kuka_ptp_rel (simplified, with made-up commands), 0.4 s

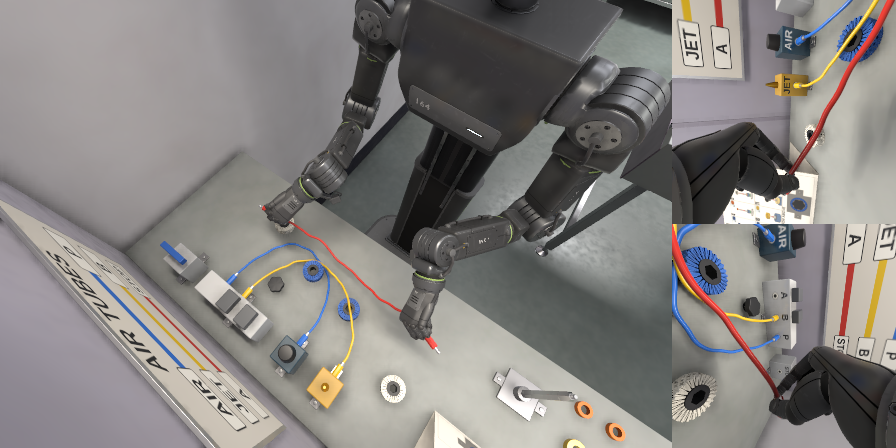R joints -11 13 -18 123 -34 -75 -6, 422 -253 136, 13 -69 -71, 98 21 -2, 1, tips 12 28 105, 14 46 105, 5 37 56, -8 35 50, -18 34 46. L joints -9 10 -25 122 -39 -78 -2, 419 211 136, 14 67 -73, -98 20 0, 1, tips 12 -27 105, 14 -44 106, 5 -37 57, -8 -35 51, -18 -34 46. Torso joints 930. Base. Camera 612 136 851, -34 -30 -89, -66 75 -1

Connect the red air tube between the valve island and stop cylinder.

R: PTP_REL {A1 0.56, A2 9.47, A3 3.78, A4 1.86, A5 16.90, A6 5.48, A7 -12.87}
R: GRIP(0.0)
R: SET_thumb({thumb_x 0.1, thumb_y 1.7, thumb_z -0.6})
R: SET_index({index_x 0.2, index_y -0.9, index_z -0.1})
R: SET_middle({middle_x 0.0, middle_y -0.3, middle_z 1.2})
L: PTP_REL {A1 4.53, A2 -1.57, A3 -7.22, A4 -0.75, A5 4.75, A6 2.06, A7 -7.51}
L: GRIP(0.0)
L: SET_thumb({thumb_x 0.3, thumb_y -1.8, thumb_z -0.3})
L: SET_index({index_x 0.0, index_y 0.5, index_z -0.9})
